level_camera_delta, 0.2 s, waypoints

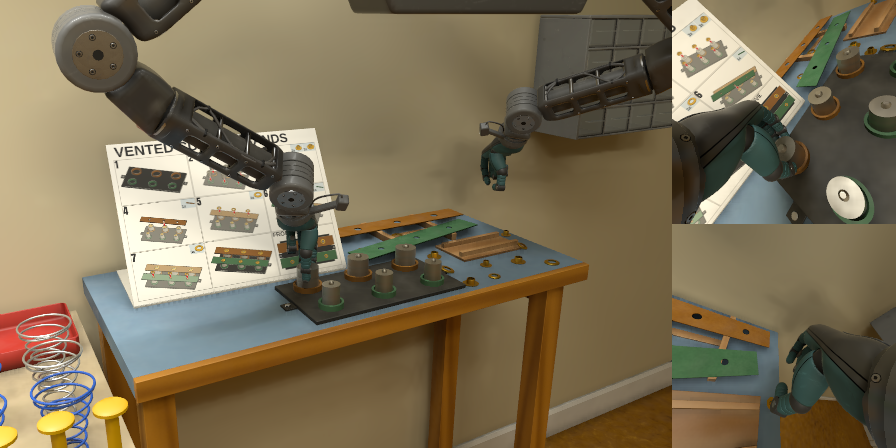R 357 389 1450, 1 100 1, -13 -1 99, 21, tips 16 22 106, 17 72 107, 6 43 74, -10 40 66. L -53 456 1122, 1 100 0, 0 0 -100, 33, tips 15 -23 124, 23 -72 125, 6 -71 125, -10 -43 55. Base. Camera 500, 0 31 95, 100 0 0

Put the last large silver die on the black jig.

R500500500500500500501t500500500i500500500m500500500r500500500 L500502501500500500485t503473492i498515496m500512496r500501501 B500500500
